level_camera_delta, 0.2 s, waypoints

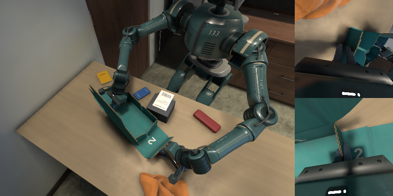R -194 717 448, -30 92 -27, -68 0 74, 3. L 58 696 201, -51 78 36, -54 -62 57, 13. Base. Camera 734, -1 81 59, 100 1 0

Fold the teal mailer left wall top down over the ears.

R503525499500501499497 L482504518508502507513 B500499498
